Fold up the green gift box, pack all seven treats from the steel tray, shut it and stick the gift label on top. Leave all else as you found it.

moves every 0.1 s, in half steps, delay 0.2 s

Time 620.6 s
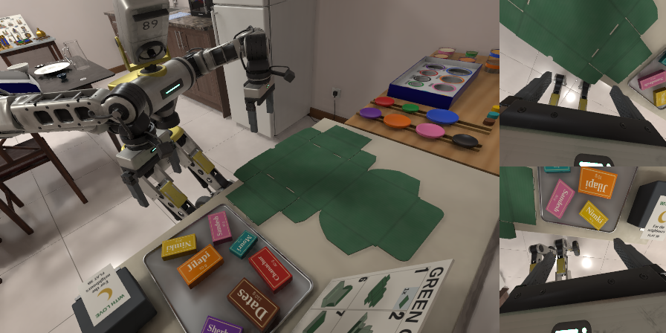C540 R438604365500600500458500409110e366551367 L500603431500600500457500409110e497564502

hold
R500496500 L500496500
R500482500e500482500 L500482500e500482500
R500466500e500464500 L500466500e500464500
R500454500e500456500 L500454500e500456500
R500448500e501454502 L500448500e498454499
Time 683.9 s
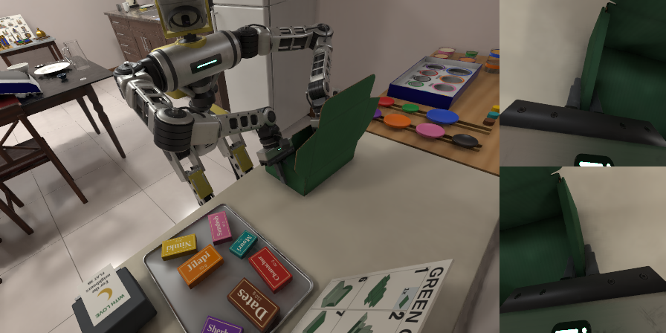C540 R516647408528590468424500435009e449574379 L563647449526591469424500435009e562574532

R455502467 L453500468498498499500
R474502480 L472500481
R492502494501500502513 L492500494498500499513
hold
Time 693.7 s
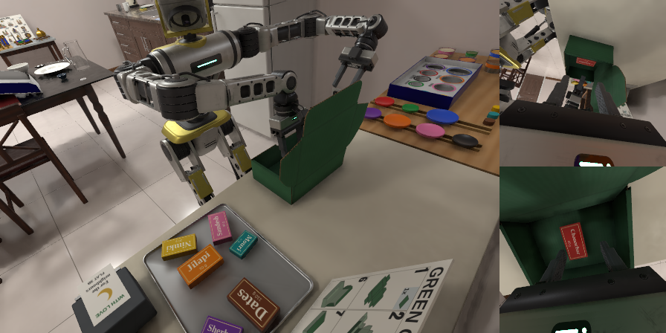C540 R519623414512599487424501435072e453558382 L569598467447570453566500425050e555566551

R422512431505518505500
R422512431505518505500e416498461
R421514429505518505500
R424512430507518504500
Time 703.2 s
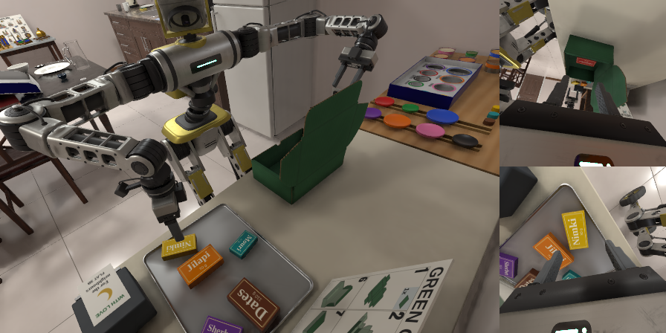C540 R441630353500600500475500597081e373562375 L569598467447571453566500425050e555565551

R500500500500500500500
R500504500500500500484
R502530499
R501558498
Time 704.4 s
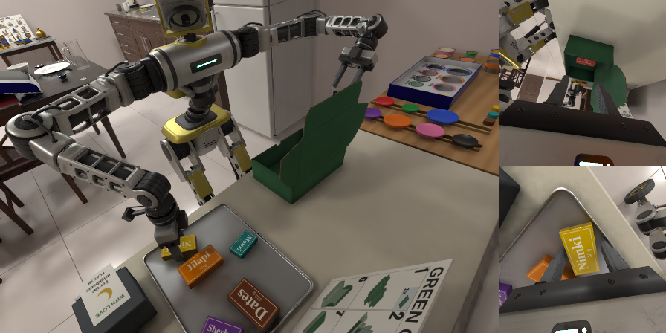C540 R440648352500600500477500597065e376566373 L569598467447571453566500425050e555565551

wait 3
R500500500500500500496
hold
hold
R500454500500498500500
R500412500500492500500
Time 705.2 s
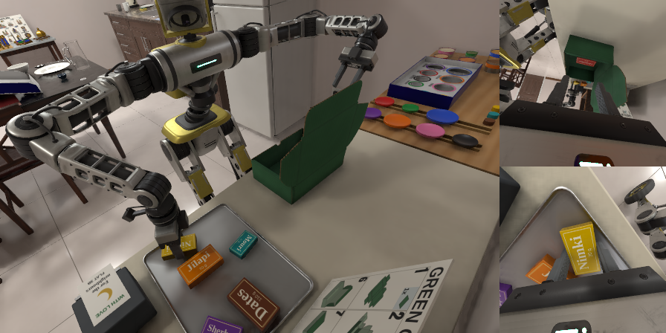C540 R440648352500600500477500597049e376566373 L569598467447571453566500425050e555565551

R504406505500472500500
R511420509501448502500e497474503
R526436520501438502500
R542450532500436500500
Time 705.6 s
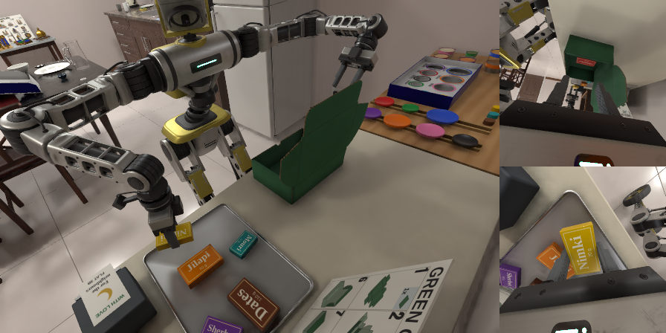C540 R441631352500600499462501592049e373562374 L569598467447571453566500425050e555565551

R551470542502436499500
R557484546502436501500
R561494547500436500500
R562496549500438500500
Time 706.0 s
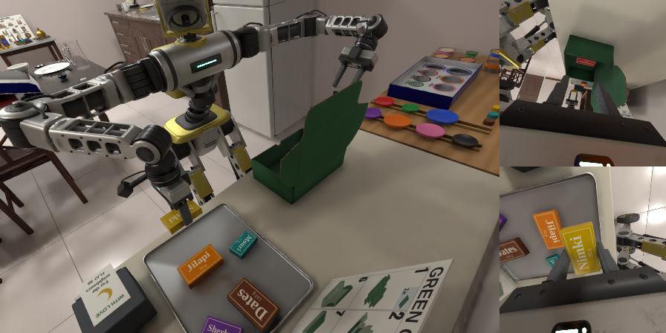C540 R450622360500600500422500563049e381559371 L569598467447571453566500425050e555566551

R562496549500438500500e558486485
R561496547499438498500e561484489
R561496547501438498500
R562496549502436499500
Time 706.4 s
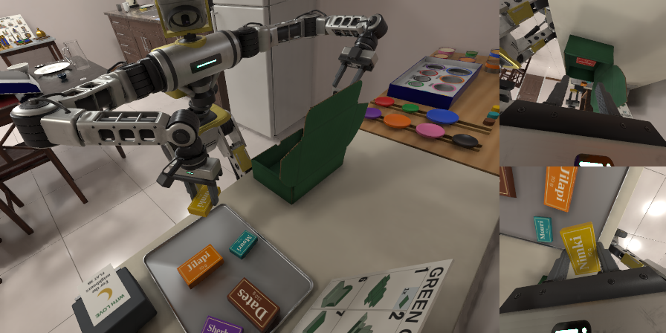C540 R464621371500600499402500519049e394556368 L569598467447571453566500425050e555565551

R561496547500436500500
R559496548500438500500
R559496548500438500500
R562496549500440500500
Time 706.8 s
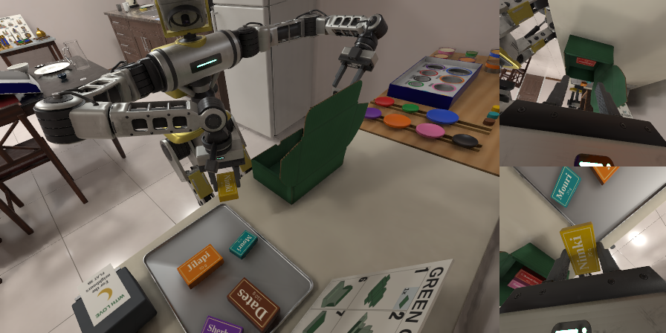C540 R478620381500600500405500470049e410555367 L569598467447571453566500425050e555565551

R569496553499456498500e577490513
R575496558499474498500
R578496563500488500500
R581500564
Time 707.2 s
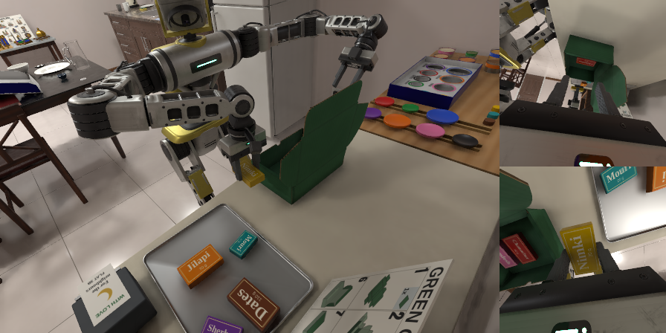C540 R492619393500600500423500436049e427554370 L569598467447571453566500425050e555565551

R580514562
R570534557
R548564538
R526590520
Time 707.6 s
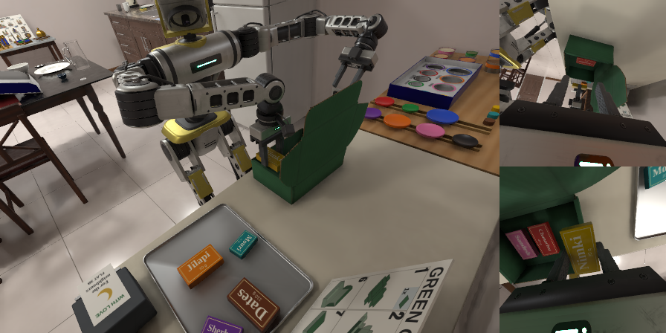C540 R512623408499600500425499434049e447557378 L569598467447571453566500425050e555565551

R510604505
R502600499
R499568498e505532505
R499534498499500498515e503510503 Le499498498
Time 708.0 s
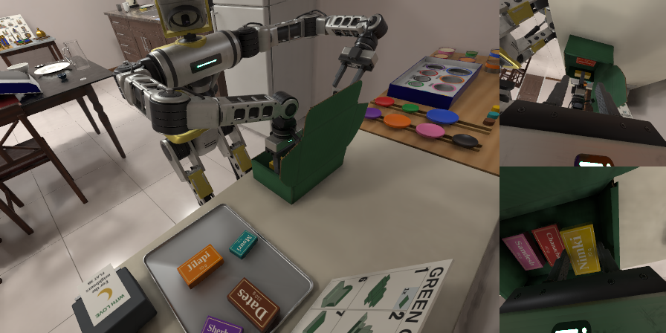C540 R515641411500600500425500434049e453568382 L569598467447571453566500425050e555565551

R500510500500500500509
R498504501
hold
hold
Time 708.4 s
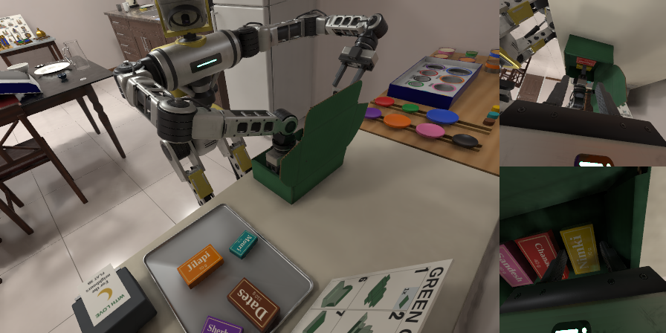C540 R515648411500600500425500434058e453570382 L569598467447571453566500425050e555565551

hold
hold
R500456500
R499414498
R495402495
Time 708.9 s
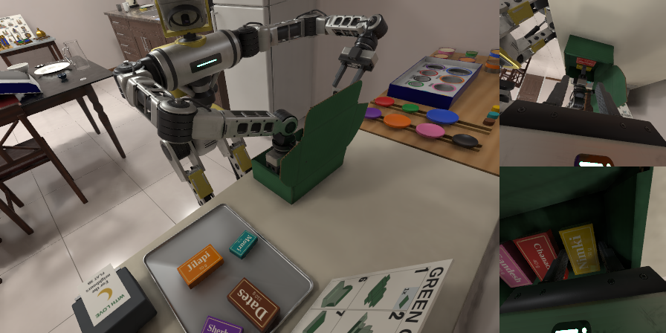C540 R515645411500600500425500434058e453568382 L569598467447571453566500425050e555565551

R485408490
R464426475
R443446460500502500530
R429470449500516500500
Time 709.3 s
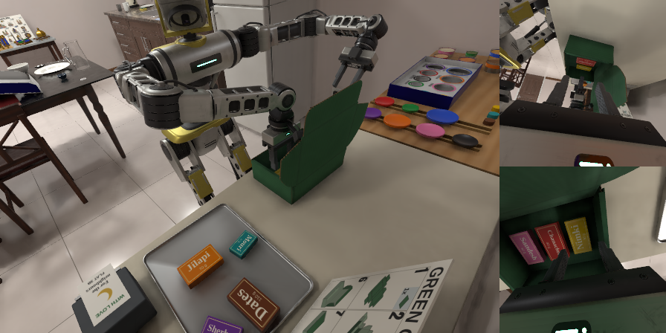C540 R511625408500600500425500434058e446557378 L569598467447570453566500425050e555565551

R422488445502532499500
R420498444501544502500
R421498441501550502500e412492477
R421500441500552500500e408492483
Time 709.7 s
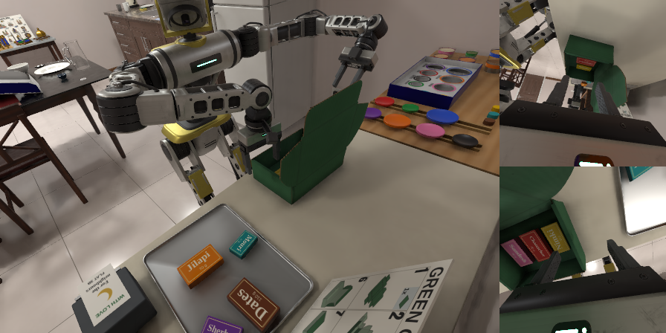C540 R492621395500600500410500456088e428555370 L569598467447570453566500425050e555565551

R423500441500552500500
R429504435501552502500
R436508429501554502500
R445512422501554502500
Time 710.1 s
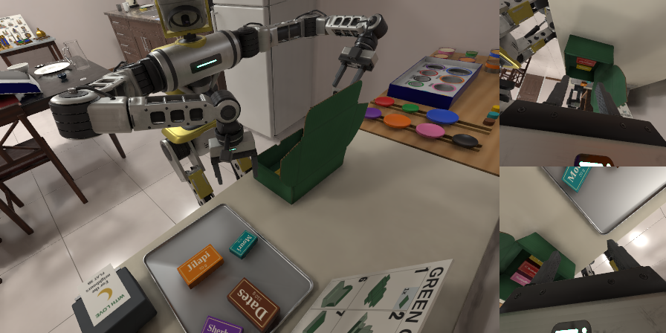C540 R476621381501600500400501495088e407554367 L569598467447570453566500425050e555566551

R451516416500552500500
R459520414498552501500
R465522412499552502500e474506503
R468522409500552500500e484504502
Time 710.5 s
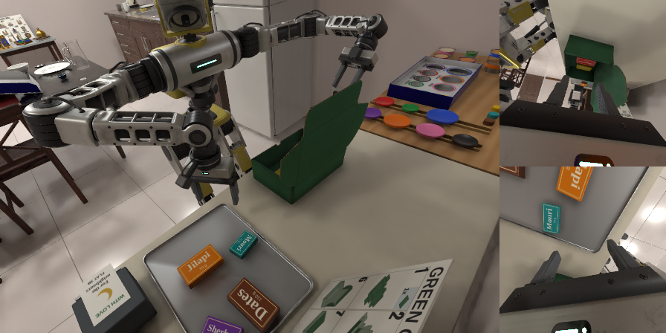C540 R466624364500600500405500531088e395558368 L569598467447571453566500425050e555566551

R468520409500552500500
R467522412498552501500
R470520417498548501500
R481512449500530500500
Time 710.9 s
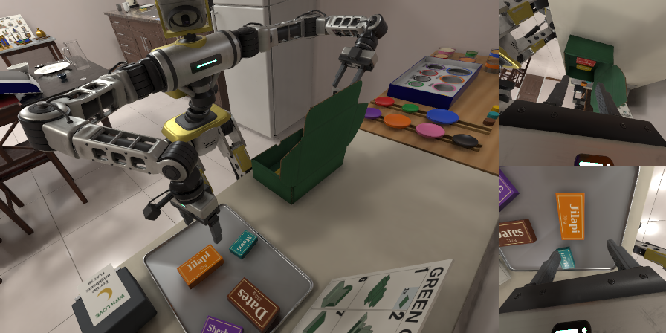C540 R458630342500600500428500569088e392560368 L569598467447571453566500425050e555566551

hold
R502500499
hold
R500506500498500501484
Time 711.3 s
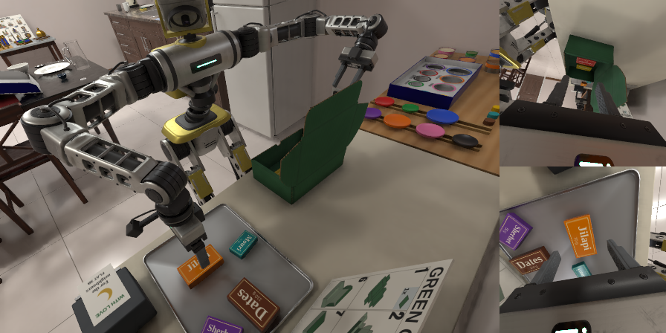C540 R457630338500600500435500576088e393561368 L569598467447571453566500425050e555566551

R501530502498498501500
R502558501
R504570499
R502566499500498500500
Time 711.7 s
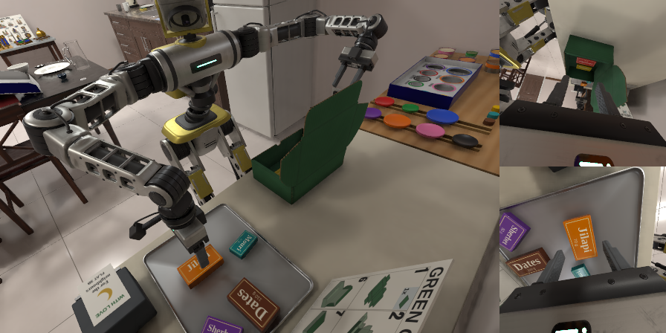C540 R457637338500600500434500575072e394563367 L569598467447571453566500425050e555566551

R500546500
R500524500
R500508500
R500502500
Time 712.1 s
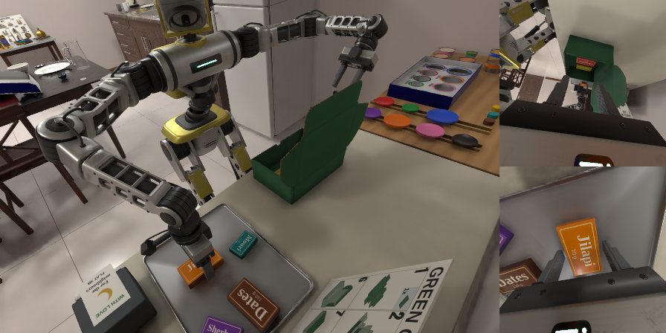C540 R457648338500600500433500574072e396567367 L569598467447571453566500425050e555566551

R500500500500500500481
hold
hold
R500500500
